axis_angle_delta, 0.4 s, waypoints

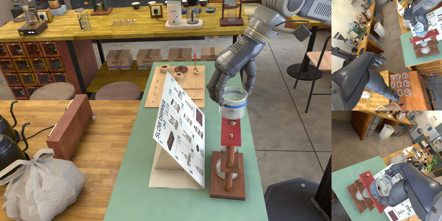R 564 142 1225, 0 -1 -100, 99 11 0, 59, tips 15 9 124, 24 83 125, 6 84 125, -10 43 56, -22 42 51. L 362 369 1349, 0 0 -100, -100 0 0, 96, tips 15 12 123, 21 -106 124, 4 -106 125, -13 -107 122, -28 -104 102. Base. Camera 827 661 1613, -14 -79 -60, -97 24 -8

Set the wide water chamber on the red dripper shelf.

right position: 0.1 -0.1 0.0; gripper: 4.5; thumb: 0.2 2.2 -0.2; index: -0.1 -1.2 -0.1; middle: 0.0 -1.0 -0.1; ring: 0.0 0.0 0.0; little: 0.1 0.0 0.0
left position: 0.0 0.0 0.0; rotation: 0.56 -0.82 0.13 0.1
base: 0.0 0.0 0.0
